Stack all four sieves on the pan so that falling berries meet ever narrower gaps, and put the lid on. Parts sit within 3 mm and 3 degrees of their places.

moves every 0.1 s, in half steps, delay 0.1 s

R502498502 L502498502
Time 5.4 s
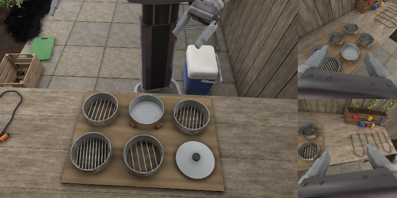C555 R397603419466564431408463511094e451509476 L525619399441558443438513577094e562523462

R502500502 L502502502
R502510502e500512500 L502510502e500512500
R502522502e502524500 L503522503e500524500
R502532500e502536500 L504534501e502536502
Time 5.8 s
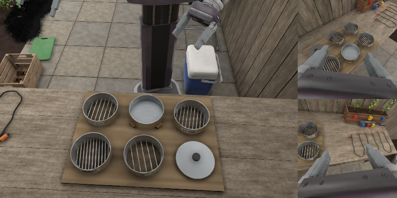C555 R397606419466564431408463511094e451509475 L525620399441558443438513577094e562524461

R504540501e498542500 L502542500e500544498
R503550503e493546496 L502550502e499550494
R502550502e493546496 L502550502e499548494
R502544502e498544500 L502544500e500544498
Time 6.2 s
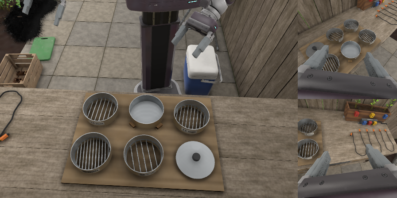C555 R397615419466564431408463511094e450518475 L525631399441558443438513577094e562533461

R502538502e504542501 L502538502e500542502
R503540503e500544500 L503542503e500544500
R503540503e500542500 L503540503e500544500
R502540500e500542500 L502540500e500542500
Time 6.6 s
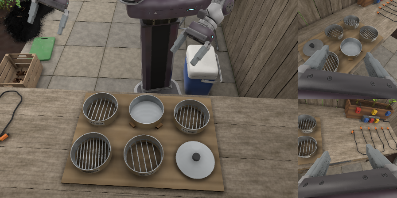C555 R397625419466564431408463511094e450528475 L525640399441558443438513577094e562543460

R502540500e502542500 L502540500e500542500
R502540502e502544500 L502540502e500542502
R502542502e500544500 L502542502e500544500
R502540502e502544500 L502542502e500544500
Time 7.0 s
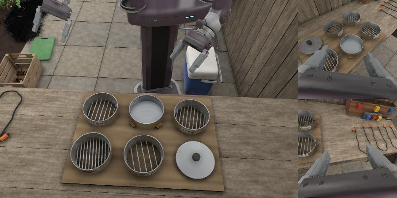C555 R397634419466564431408463511094e450537475 L525649399441558443438513577094e562552461

R504542501e500544500 L502544502e500546500
R503542503e500544500 L502542502e500544500
R502542502e500544500 L502542500e500544500
R502538502e504542501 L502538500e502542502
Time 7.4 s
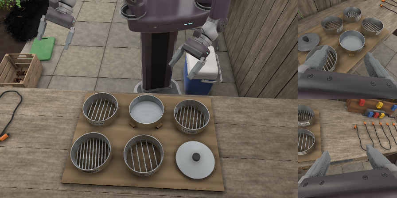C555 R397644419466564431408463511094e450547475 L525659399441558443438513577094e562561460

R502530500e507538504 L502532502e500536508
R502520500e509528504 L502520502e500526508
R502508502 L503510503
hold
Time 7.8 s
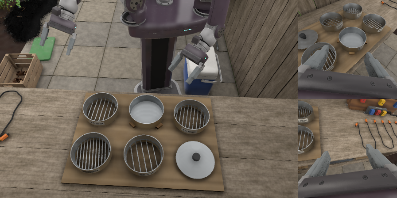C555 R397650419466564431408463511094e451555476 L525665399441558443438513577094e562569462

hold
hold
hold
R508502493500500500460 L509498504
R517506481500500500460 L521496507
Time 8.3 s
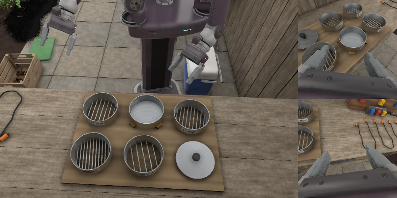C555 R397650419466564431408463511094e451555476 L525665399441558443438513577094e562569462

R529512461500500500460 L539494509
R541520444498500498478 L553492510
R553524430499498494500 L561490512
R559528421498496489500 L559492511
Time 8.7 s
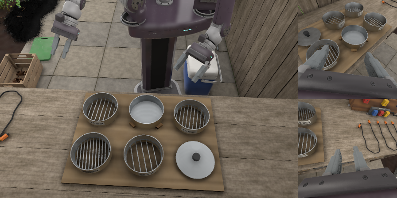C555 R402653411466564431408463511032e452557471 L532664400441557443438513577094e567568463

R560530415499496487500 L545494510
R560530415499496487500 L527498508
R561530417499496487500 L513498505
R561530417497498487500
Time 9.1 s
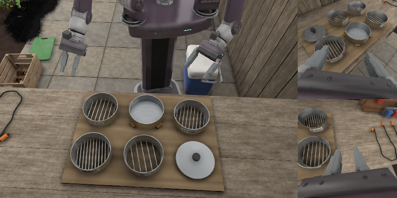C555 R414660393473567431405471509032e452561460 L542663402441557443438513577094e572567465

R562530415497498487500
R560530415499496487500
R560530415499496487500
R562528415497496487500
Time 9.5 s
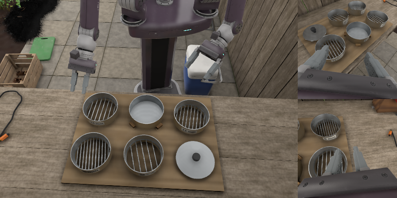C555 R427667375481569430402480507032e454567447 L542663402441558443438513577094e573567465

R561528417497496487500
R560528417498496489500
R560528417498496489500
R561528417499496487500
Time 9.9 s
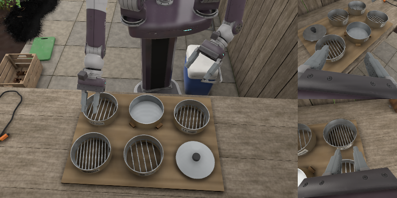C555 R440673356488570429401488505032e458575435 L542663402441558443438513577094e573567465

R561528417497496487500
R560528417496498489500
R554524424498498491500
R545520436
